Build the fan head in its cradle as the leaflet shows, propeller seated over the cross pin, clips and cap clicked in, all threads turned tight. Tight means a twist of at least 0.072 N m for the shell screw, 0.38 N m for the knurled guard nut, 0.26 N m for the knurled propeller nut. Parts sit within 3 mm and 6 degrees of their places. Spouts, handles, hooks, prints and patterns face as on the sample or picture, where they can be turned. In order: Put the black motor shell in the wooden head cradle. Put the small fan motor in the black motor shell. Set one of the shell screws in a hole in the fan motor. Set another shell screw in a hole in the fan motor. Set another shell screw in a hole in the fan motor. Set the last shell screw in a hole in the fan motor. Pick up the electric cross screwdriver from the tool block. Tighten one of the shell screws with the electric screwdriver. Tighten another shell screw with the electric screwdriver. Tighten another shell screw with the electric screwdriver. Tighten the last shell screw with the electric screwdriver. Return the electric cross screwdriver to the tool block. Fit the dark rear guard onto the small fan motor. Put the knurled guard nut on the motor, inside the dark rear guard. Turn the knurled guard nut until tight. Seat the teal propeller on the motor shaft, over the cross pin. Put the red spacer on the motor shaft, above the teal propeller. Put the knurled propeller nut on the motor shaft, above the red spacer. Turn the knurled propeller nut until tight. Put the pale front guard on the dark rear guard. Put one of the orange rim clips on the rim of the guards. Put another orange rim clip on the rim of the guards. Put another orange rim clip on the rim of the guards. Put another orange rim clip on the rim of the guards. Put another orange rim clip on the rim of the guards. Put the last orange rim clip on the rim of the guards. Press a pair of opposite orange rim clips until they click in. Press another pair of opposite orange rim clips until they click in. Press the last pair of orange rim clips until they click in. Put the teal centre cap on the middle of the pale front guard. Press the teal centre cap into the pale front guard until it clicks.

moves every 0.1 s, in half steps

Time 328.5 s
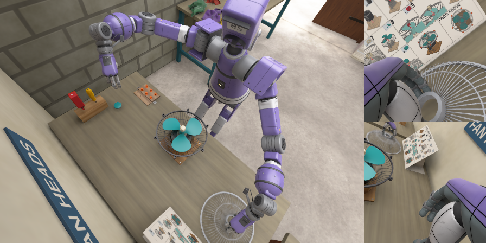C559 R431666399500600500524500403038t515521624i524574626m506574625r490540565e462638479 L578741250500600500575500567049t515488625i524424626m506423625r490460566e626689333

L500498500t501476496i499509498m500510497
L500482500r500500497
L500466500t501478496i499512498m500512497r500500497
L500462500
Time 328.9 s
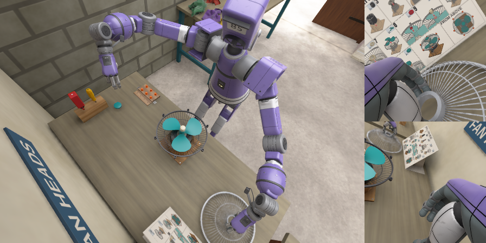C559 R431665399500600500524500403038t515521624i524574626m506574625r490540565e462638479 L578738250500600500574500567046t515485624i524424625m507424625r490459562e627688332

L500468500r500500497
L500480500
Lr500499497
hold
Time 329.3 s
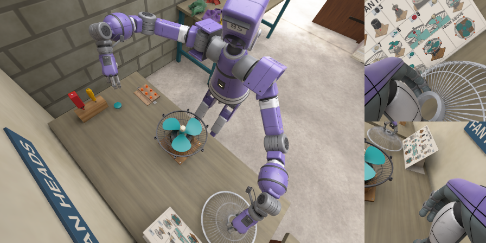C559 R431666399500600500524500403038t515521624i524574626m506574625r490540565e462638479 L578734251500600500575500567046t515485624i524425625m506424625r490459558e628687332

hold
L489472520500510500500r500499498
L476446542500518500500
L463424562500526500500
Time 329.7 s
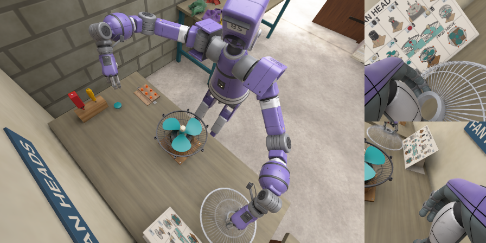C559 R431665399500600500524500403038t515521624i524574626m506574625r490540565e462638479 L575727256500600500580500561046t515485624i524425625m506424625r490458556e631686332

L458422573500530500500
L455416576500532500500
L455418577502532500500
L455418577502530502500t502477496r500499500
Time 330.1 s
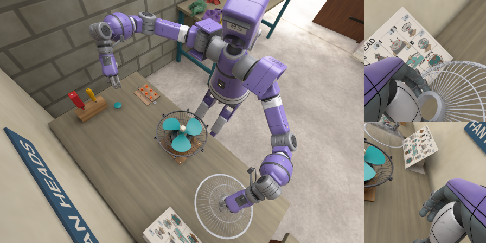C559 R431666399500600500524500403038t515521624i524574626m506574625r490540565e462638479 L566711271501600499591500542046t515485624i524425625m506424625r490458556e635683332

L453420580502532502500
L451422580502532500500
L452424582502532500500
L452426584502532500500
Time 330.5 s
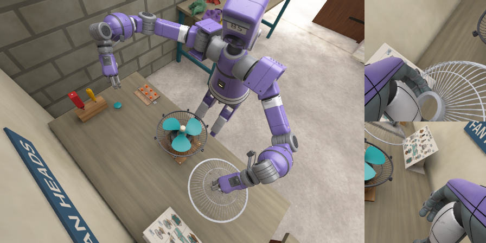C559 R431666399500600500524500403038t515521624i524574626m506574625r490540565e462638479 L556695287501600500598500521046t515485624i524425625m506424625r490457556e634680330

L449430589502532502500
L447438591502532500500
L447444593502530500500
L445452593500530500500
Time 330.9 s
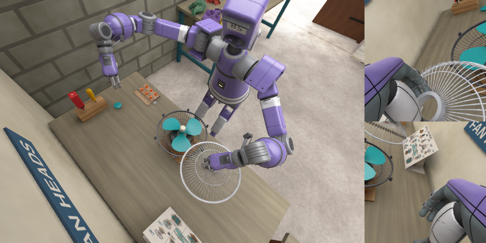C559 R431666399500600500524500403038t515521624i524574626m506574625r490540565e462638479 L546683306501600500600499500046t515485624i524425625m506424625r490457556e626677326

L442458598500532502500
L442468600502532502500
L444476601502530500500
L443486604502530500500
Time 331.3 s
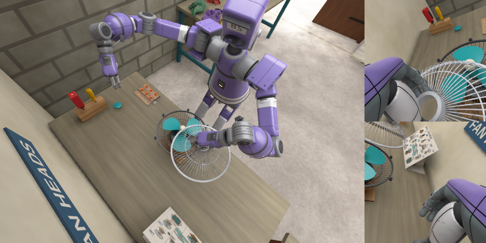C559 R431666399500600500524500403038t515521624i524574626m506574625r490540565e462638479 L536677324501600500598499480046t515485624i524425625m506424625r490457556e613677324

L441494606500532500500
L441502604500532502500e430504504
L443506604500530502500e436496504
L444512601502530500500e433500510
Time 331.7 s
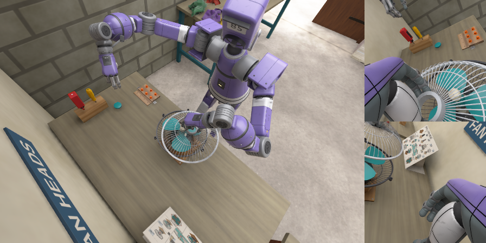C559 R431666399500600500524500403038t515521624i524574626m506574625r490540565e462637479 L522678348501600499590499457046t515485624i524425625m506424625r490457556e599678324

L446522597502530500500
L461544566502520502500
L479568535500512502500
L496570513
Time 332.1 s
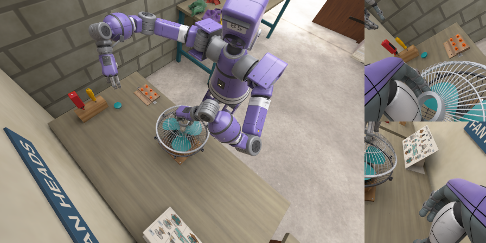C559 R431666399500600500524500403038t515521624i524574626m506574625r490540565e462637479 L515688360501600500584499445046t515485624i524425625m506424625r490457556e590682328

L500554502t503477496m499511498
L502530500
L500510500
hold
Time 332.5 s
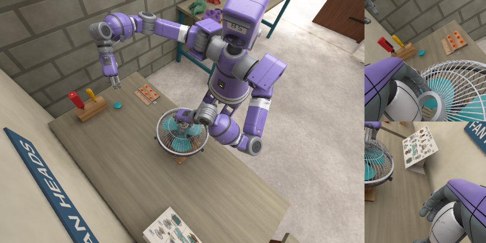C559 R431665399500600500524500403038t515521624i524574626m506574625r490540565e462637479 L515694360500600500584500445046t516485625i524425625m506424625r490457556e593686330

hold
L498504498498500502500
L498510498496500503500
L498514498
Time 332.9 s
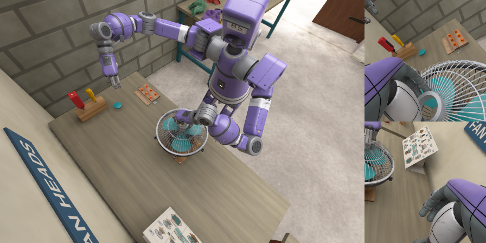C559 R431666399500600500524500403038t515521624i524574626m506574625r490540565e462637479 L515695360499600498584500445046t516485625i524425625m506424625r490457556e593687330

L500514500
L500514500
L500514500
L500508500t500477495
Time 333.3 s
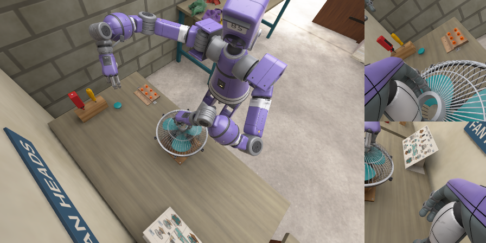C559 R431666399500600500524500403038t515521624i524574626m506574625r490540565e462637479 L515698360499600498584500445046t516485625i524425625m506424625r490457556e595688331

hold
hold
hold
hold
Rt500496501i499504501m500496498
